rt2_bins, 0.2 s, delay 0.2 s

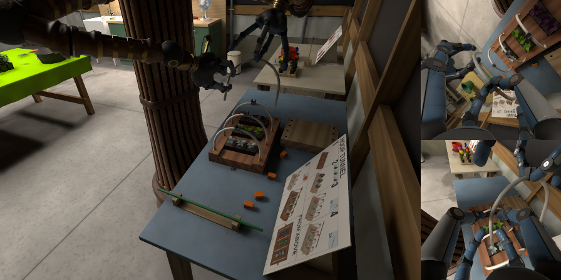R 406 -66 1153, 9 84 -53, 78 -39 -49, 45, tips 0 -32 179, 32 0 179, 0 32 179, -32 0 179. L 486 34 1234, -6 -53 -84, -32 81 -49, 9, tips 0 15 178, 116 0 177, 0 -14 178, -116 0 177. Base. Camera 1027 -750 1510, -59 55 -58, 70 71 -4

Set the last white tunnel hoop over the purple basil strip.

0 130 101 139 128 128 128 196 128 128 128 128 128 128 128 128 128 128 128 128 124 134 127 133 130 128 255 128 128 128 128 128 128 128 128 128 128 128 128 128 128 128
